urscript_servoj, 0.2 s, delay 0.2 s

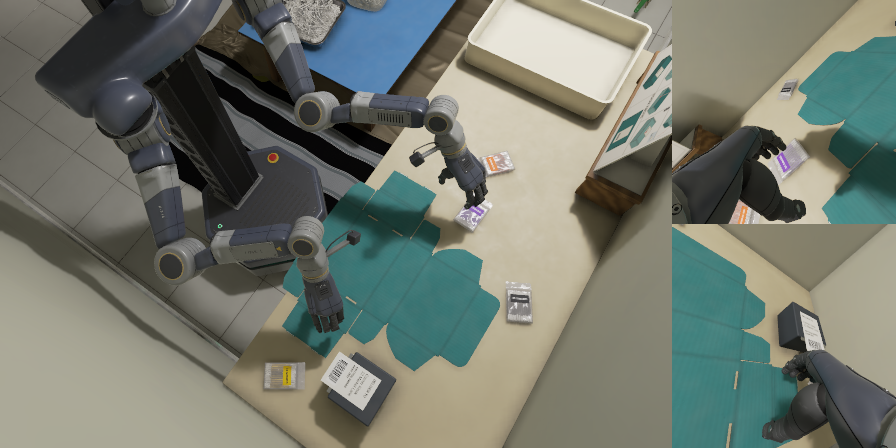R joints 37 63 -70 81 26 -95 59, 585 -281 71, -14 -7 -99, 84 -54 -8, 76, tips 15 4 126, 21 93 126, 4 96 125, -12 98 122, -28 98 106. L joints -23 67 53 52 -29 -72 -30, 700 130 87, -4 -2 -100, -97 23 4, 75, tips 15 -2 125, 21 -92 126, 4 -93 125, -12 -93 122, -27 -95 107. Torso joints 532. Base. Camera 795 -418 1194, -26 26 -93, 83 56 -7
servoj([0.6518, 1.0983, -1.2159, 1.4105, 0.4535, -1.6635, 1.0304]) # right
rq_move(54) # right
set_thumb([0.015, 0.004, 0.126]) # right
set_index([0.021, 0.093, 0.126]) # right
set_middle([0.004, 0.096, 0.125]) # right
set_ring([-0.012, 0.098, 0.122]) # right
set_little([-0.028, 0.098, 0.106]) # right
servoj([-0.4075, 1.1640, 0.9216, 0.9157, -0.5074, -1.2505, -0.5291]) # left
rq_move(56) # left
set_thumb([0.015, -0.002, 0.125]) # left
set_index([0.021, -0.092, 0.126]) # left
set_middle([0.004, -0.093, 0.125]) # left
set_ring([-0.012, -0.093, 0.122]) # left
set_little([-0.027, -0.095, 0.107]) # left
set_torso([0.532])
set_base([0.000, 0.000, 0.0000])

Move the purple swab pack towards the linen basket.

servoj([0.5958, 1.0991, -1.2224, 1.2123, 0.4291, -1.5245, 1.0205]) # right
rq_move(31) # right
set_thumb([0.015, -0.003, 0.124]) # right
set_index([0.021, 0.097, 0.126]) # right
set_middle([0.004, 0.097, 0.125]) # right
set_ring([-0.012, 0.097, 0.122]) # right
servoj([-0.2975, 1.2179, 0.8716, 0.5748, -0.6213, -0.9254, -0.2638]) # left
rq_move(54) # left
set_thumb([0.015, -0.002, 0.124]) # left
set_little([-0.027, -0.094, 0.107]) # left
